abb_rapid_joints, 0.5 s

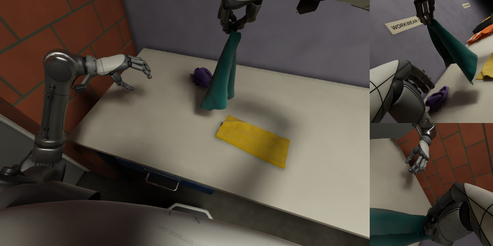R joints 85 54 -54 121 80 -64 -8, 614 -24 1232, 50 -1 -87, 4 100 0, 0, tips 19 49 131, 24 65 136, 6 62 135, -12 56 132. L joints 11 37 15 130 82 -77 -20, 545 281 1042, 29 -41 -86, -51 70 -50, 68, tips 12 -9 134, 25 -93 135, 7 -93 135, -12 -94 131. Torso joints 749. Base. Head 12 55. Camera 126 16 1437, 56 12 -82, 21 -98 0
T_ROB_R: MoveAbsJ [84.8,54.4,-53.8,121.2,80.0,-63.9,-7.8], vmax, fine, tool0;
T_ROB_R: g_MoveTo 0.0;
T_ROB_R: Set_thumb [18.5,48.8,131.0];
T_ROB_R: Set_index [23.5,65.4,136.0];
T_ROB_R: Set_middle [5.9,61.9,135.3];
T_ROB_R: Set_ring [-11.5,56.4,131.8];
T_ROB_L: MoveAbsJ [11.0,37.3,15.3,129.6,82.3,-76.5,-19.8], vmax, fine, tool0;
T_ROB_L: g_MoveTo 68.2;
T_ROB_L: Set_thumb [11.8,-8.7,133.6];
T_ROB_L: Set_index [25.2,-93.0,135.2];
T_ROB_L: Set_middle [6.9,-93.2,135.5];
T_ROB_L: Set_ring [-11.6,-93.7,130.9];
Set_torso [749.3];
Set_base [0.0,0.0,0.0];
Set_head [11.9,55.1];

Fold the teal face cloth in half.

T_ROB_R: MoveAbsJ [84.8,54.4,-53.8,121.2,80.0,-63.9,-7.9], vmax, fine, tool0;
T_ROB_R: Set_thumb [20.3,71.6,119.5];
T_ROB_R: Set_index [21.6,43.0,126.8];
T_ROB_R: Set_middle [5.8,52.0,130.3];
T_ROB_R: Set_ring [-11.5,56.3,131.8];
T_ROB_L: g_MoveTo 68.6;
T_ROB_L: Set_thumb [12.2,-9.2,133.6];
T_ROB_L: Set_index [25.2,-93.3,135.2];
T_ROB_L: Set_middle [6.9,-93.4,135.5];
T_ROB_L: Set_ring [-11.6,-93.9,130.9];
Set_base [0.0,0.1,0.0];
Set_head [11.8,55.1];
